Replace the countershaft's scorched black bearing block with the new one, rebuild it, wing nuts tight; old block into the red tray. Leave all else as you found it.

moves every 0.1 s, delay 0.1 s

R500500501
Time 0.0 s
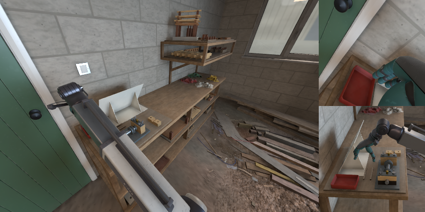C532 R379604381500600500438500578093t515490622i521603619m504605623r487605619l472601598e417564348

R501499501
R501495501e501495501
R501489501e501489500
R500484502e500484501
R500480501e499480501
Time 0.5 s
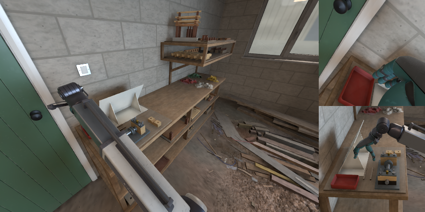C532 R379604381500600500438500578093t515490622i521603619m504605623r487605619l472601598e417564348

R500474501e499475500
R501474501e500475500
R501477501e500478500
R500483501e500482500
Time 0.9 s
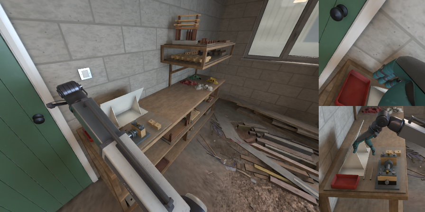C532 R379602381500600500438500578093t515490622i521603619m504605623r487605619l472601598e417563348

R500481501e500481500
R500479502e500479501
R501478502e500478501
R501478501e500478500
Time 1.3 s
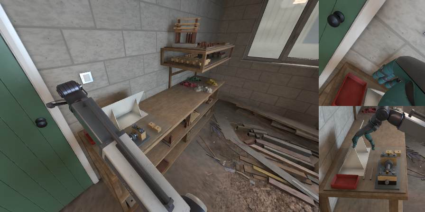C532 R379602381500600500438500578093t515490622i521603619m504605623r487605619l472601598e417563348

R500478501e500478500
R500479501e500479500
R500482501e500482501
R501481501e500481500
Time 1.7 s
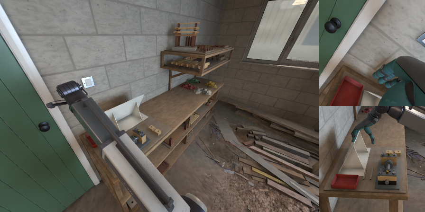C532 R379602381500600500438500578093t515490622i521603619m504605623r487605619l472601598e417563348

R501477502e500477500
R501476502e500476500
R500477501e500477500
R500481501e500480499
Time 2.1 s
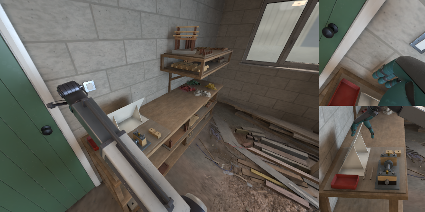C532 R379603381500600500438500578093t515490622i521603619m504605623r487605619l472601598e417563348

R500481501e500481500
R501480501e500480500
R501479501e500479500
R500480502e500479500
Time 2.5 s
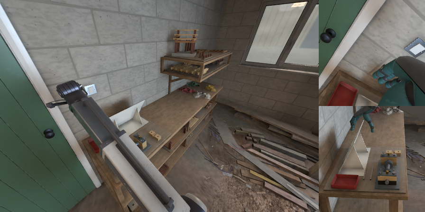C532 R379602381500600500438500578093t515490622i521603619m504605623r487605619l472601598e417563348

R500483502e499481500
R501488501
R501494501e501493499
hold
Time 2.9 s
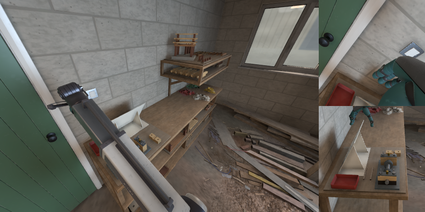C532 R379604381500600500438500578093t515490622i521603619m504605623r487605619l472601598e417565348

hold
hold
hold
B500499500
B499490500
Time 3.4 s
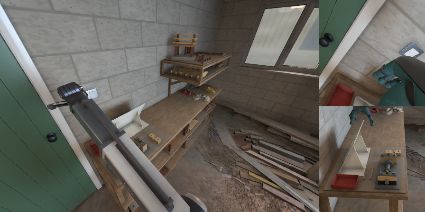C532 R379604381500600500438500578093t515490622i521603619m504605623r487605619l472601598e417564348

B498476500
B496460500
B495450500
B494444500
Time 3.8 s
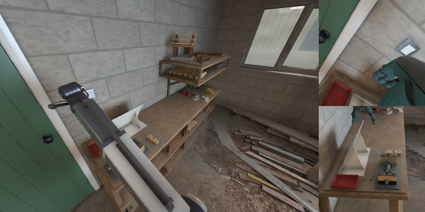C532 R380604381500600500438500578093t515490622i521603619m504605623r487605619l472601598e419564349

B495445500
B495450500
B496460500
B498476500
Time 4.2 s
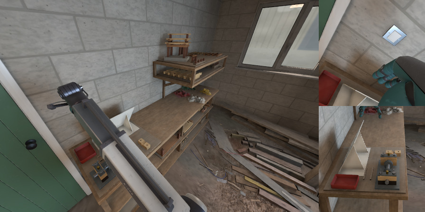C532 R379604380500600500438500578093t515490622i521603619m504605623r487605619l472601598e416564347

hold
hold
hold
hold
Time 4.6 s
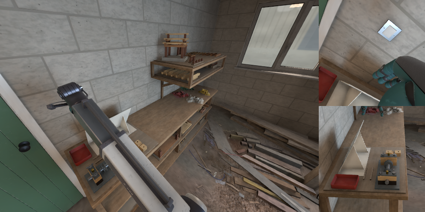C532 R379604380500600500438500578093t515490622i521603619m504605623r487605619l472601598e417564347

hold
hold
hold
hold
Ri499500500m500496501r500499500
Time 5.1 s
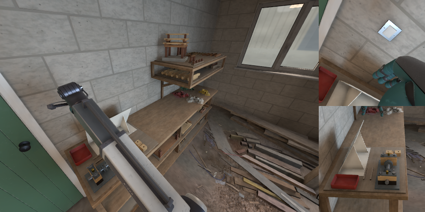C532 R379604381500600500438500578093t515490622i521603619m504605623r487605619l472601598e417564348

Ri497500500m500479500r500485503l500495503
Ri496500500m501449487r500456498l502473507
Ri496500500m502442471r503435474l506447497
Ri497500500m502458470r504445459l509442476
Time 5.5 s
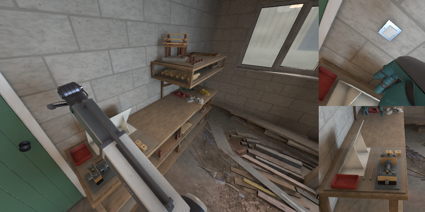C532 R379604381500600500438500578081t515490622i518603619m505568618r487575622l473585605e417564348

Rr503472466l507461470
Rm501494492r502492480l504484477
Rm500496493r500498493l502496491
R501501501t500501500i500499500r500499495l502497493
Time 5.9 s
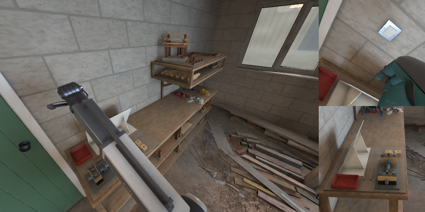C532 R379604381500600500438500578066t515490622i516603619m506538592r491532581l480534576e417564348

R500507500500496500500t500505500i500496501l502498495
R500515498500492500500t500508500i500493502m500500498
R500525496500488500500t500510500i500491503
R500531495500484500500t500511500
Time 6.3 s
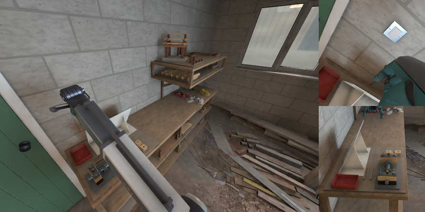C532 R379608380501600500432500573056t515496622i516598620m506536587r491532578l481532571e418567348

R500536494500482500500t500511500i500494501
R500536494500482500500t500511500i499493501
R500537494499482501500t500509500i499492501
R500537494499481501500t500507500i500493501
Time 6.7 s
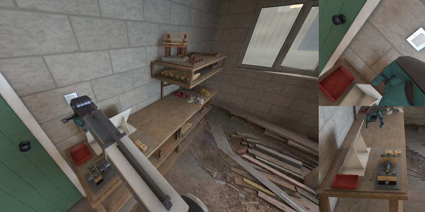C532 R379623377501600501416500554038t515509622i515589622m506536587r491532578l481532571e421579349

R499537493500481500500t500505500i500492501
R499536493500481500500t500501500
R500536494499482500500t500502500i500486500m500499499r500499498l501500499
R501537494499482500500t500494500i500502500m500500501r500499500l501500500
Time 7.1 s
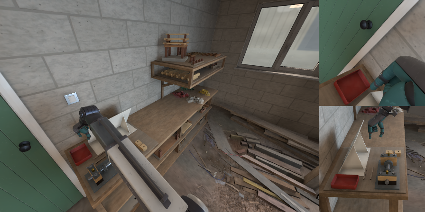C532 R378638373500600500404500529028t515515622i515580623m506536587r491532578l481532571e424592352

R500537493500481500500t500498500i500502500m500500501
R499537493500481500500t500502500i500504500
R499537494499482500500
R500536494499482500500m500500499
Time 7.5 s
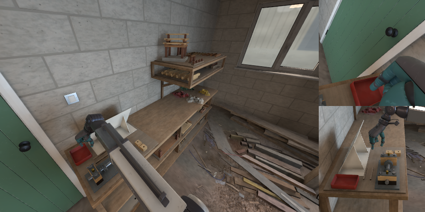C532 R378654370500600500400500503028t515514622i515579623m506536587r491531579l482532570e424605356

R500536494500481500500
R500536494500482500500r500500499
R500535495499485500500
R500533497499488500500
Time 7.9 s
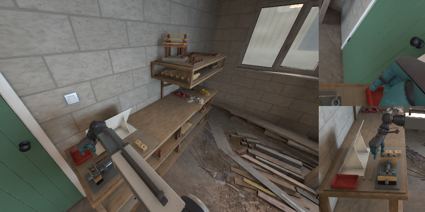C532 R378669367500600500403500477026t515516622i515579623m506536586r491531578l482532570e422618360

R500530498500493500500
R500525499
R500514500
R500505501
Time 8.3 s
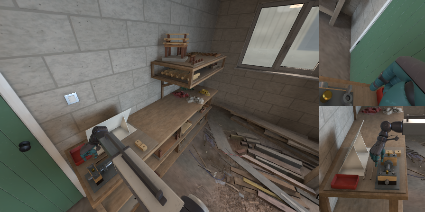C532 R378681366500600500405500468026t515517622i515579623m506536586r491531578l482532570e421629361

hold
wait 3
R501500502
hold
R501499502
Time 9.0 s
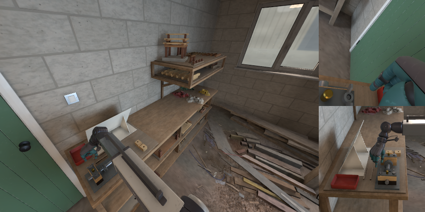C532 R378681366500600500405500469026t515517622i515579623m506536586r491531578l482532570e421630361

hold
hold
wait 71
R501517494499496501500
R502532489499492501500
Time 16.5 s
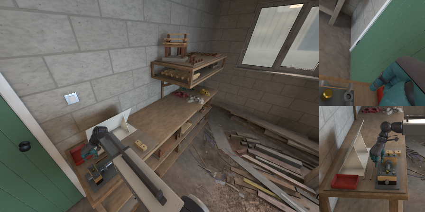C532 R378681366500600500405500469026t515517622i515579623m506536586r491531578l482532570e421630361

R502531491
R502518496500498500500
R507508489
R513503482
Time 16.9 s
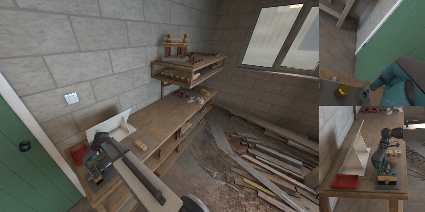C532 R379692363499600500408499462026t515517622i515579623m506536586r491531578l482532570e421639360

R523500488
R528500502
R523499519i501497500
R509499529
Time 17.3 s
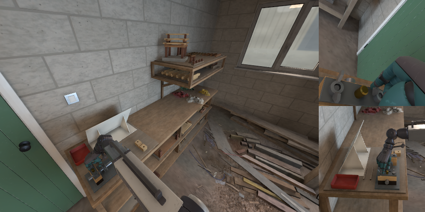C532 R387693359499600500407499462027t515517622i515581623m506536586r491531578l482532570e429639356

R491500528i500495499
R477500520i499495499
R471500503
R475499486i498502500
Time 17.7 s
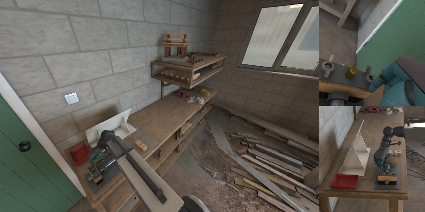C532 R385692368499600499408499462024t515516622i516574622m506536586r491531578l482532570e426639365

R489500474i498505500
R505500471i499508501
R521500479i500507501
R530500493i500504500
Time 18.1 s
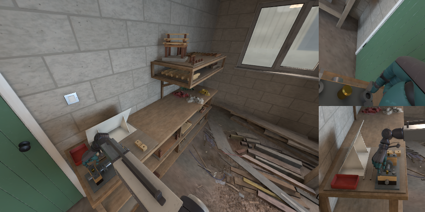C532 R380692360500600500408500462025t515517622i514577622m506536586r491531578l482532570e422639358

R527500513
R517500526i501497500
R498499530i501494501
R482499525i500493501
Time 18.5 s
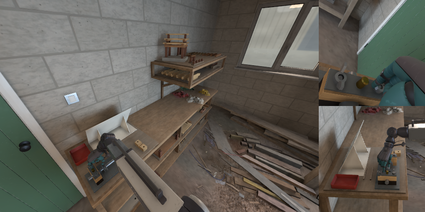C532 R389692363499600499408499462029t515516622i515585622m506536586r491531578l482532570e431639359

R472500511i499494500
R472500494
R483499478
R498500471i499506500
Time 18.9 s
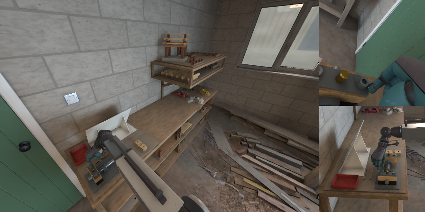C532 R380692367500600499408499462022t515516622i516572623m506536586r491531578l482532570e422639364

R515500475i499509500
R527501487i500506500
R529500506
R522500521
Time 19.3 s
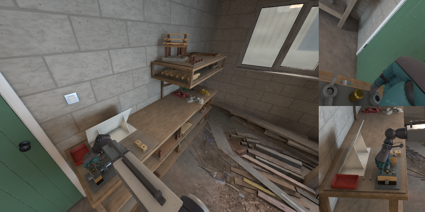C532 R384692358499600500408499462028t515517622i514582623m506536586r491531578l482532570e427639355

R505499529i501496500
R488499528i500494500
R475500516i499493500
R470500501
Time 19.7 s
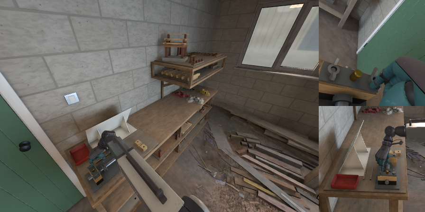C532 R387692367499600499408499461026t515516622i516579623m506536586r491531578l482532570e428639364

R478500483
R491500472i499504500
R509500473i499506500
R523500481i500505500
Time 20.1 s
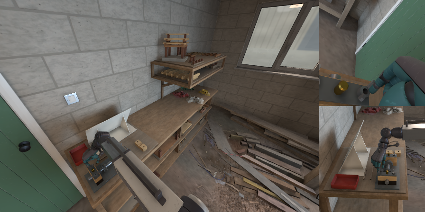C532 R379691362500600500408499462024t515516622i514574623m506536586r491531578l482532570e421638360

R530500499i500503500
R526500516i501499501
R511499527
R495499530i501493501
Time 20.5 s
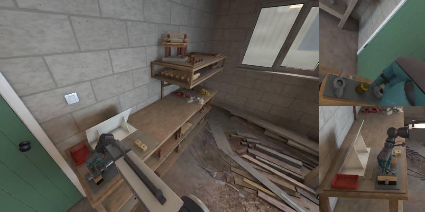C532 R389691360499600500408499462029t515516622i514585622m506536586r491531578l482532570e430638357

R480500522i500492500
R471500508i498495500
R474500489
R484500475i498504500
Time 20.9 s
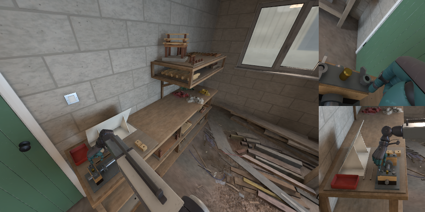C532 R382691368500600499408499461023t515516622i516573623m506536586r491531578l482532570e424638365

R503500473i499506500
R516500478i500508500
R516500488i501505499
Ri501502500
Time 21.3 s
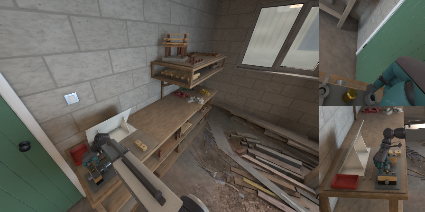C532 R382691359499600500408499462025t515517622i514577623m506536587r491531578l482532570e424638356

R502501501
Ri500499500
hold
hold
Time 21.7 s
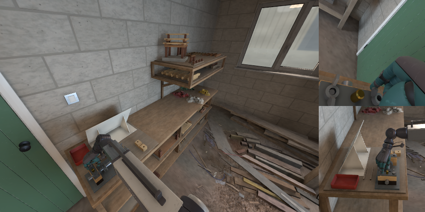C532 R384691358499600500408499462026t515516622i515580623m506536586r491531578l482532570e426638355

hold
hold
R494500500i500498500
R488500501t500504500i500494500
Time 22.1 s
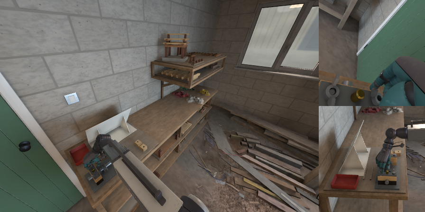C532 R384691358499600500408499462026t515516622i515579623m506536586r491531578l482532570e426638355

R484501505t500508500i500491500
R484503509501500500500t500510500i500490500
R489503508t500509500i501489500
R496501504500500500500t500509500i501489499
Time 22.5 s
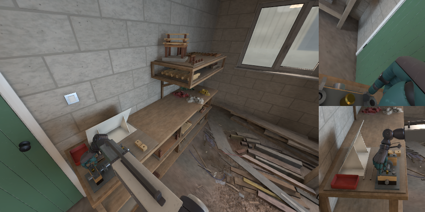C532 R378692359500600500408500462015t515523622i515570623m506536586r491531578l482532570e420639357

Rt500510499i501494499
Rt500510500i499500500
Rt500502498i500496499r500500499
Rt501505497i501489498m500499496r500499496l501500497
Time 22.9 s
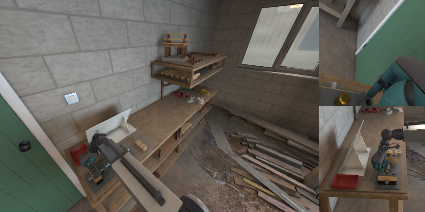C532 R377692360500600500408500462003t515532623i516563622m506536586r491531578l482532570e419639358

Rt501508496i502485497m500498496l502499496
R501498501i502487497m500498496r500499496
R502491504t501512497i502487497m500498496r500499496l502500496
R505484510m500499496r500499496l502500496
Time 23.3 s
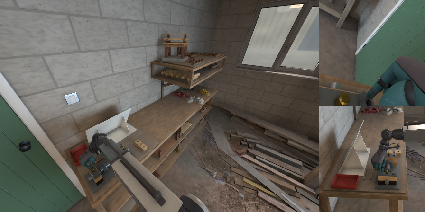C532 R377692360500600500408500462001t515531622i516560622m506535583r491530575l483531567e419639358

R510489523t501513496i502489497m501499496r500499496l501500496
R515499535500501500500t501512496i501493498m501499496r500499496l501499496
R519506544t501509497i500497499m500499496r500499496l500500497
R521508547500501500500t501507498i500498500m500499496r500499496
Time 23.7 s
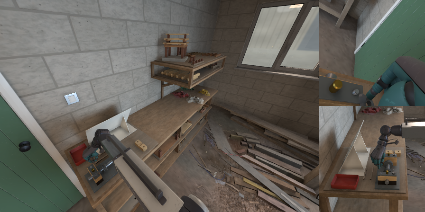C532 R380688368500600500407500462001t515530622i517559622m507533578r492529571l483531562e422636365

R521509548500502500500t501507498i500496499m500500498r500500497l500501500
R521510548i501495499r500501498l500500502
R521511548t501508498i501493499l501500501
R520511547501501499500t501506498i501494498l501500501
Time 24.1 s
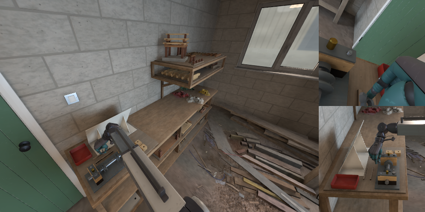C532 R389692387499600500407499464001t515531622i516561622m507533574r492529568l483531560e429639382

R520514546500502499500m500500501l501500501
R520517546i500495499
R520520545501501500500l500500502
R519521543501501500500t501508498
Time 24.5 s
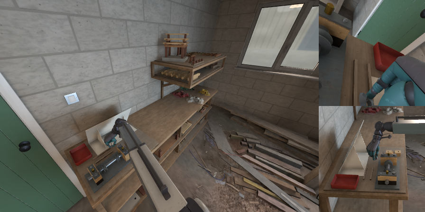C532 R397698407500600499406500466001t515530622i516560622m507533575r492529568l483531560e435644399

R519523544t501509497i501493498m500500499r500500498l501500500
R518522542500502500500t501510497i501492498m500500498r500500497l501500499
R516520537t501511497i501490498m500500497r500500496l501500498
R513517530i502489497m500500497l501500498
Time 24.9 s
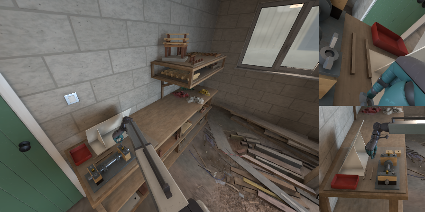C532 R405707425500600499406500467001t515531622i516560622m507533574r492529567l483531560e441653416

R508515519t501511497i502488497m500500497r500500497
R504514509t501508498i501492498
R501512502t501507498i501494499m500500499
R500509500t501506498i500496499m500500502r499500500l501500502
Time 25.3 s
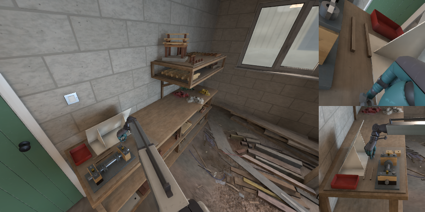C532 R409714433500600499405499468000t515531622i516560622m507533571r492529565l483530557e444659424

R500504500m500500504r499500501l500501503
Rm500500504r499501502l500501504
hold
Rm500500502
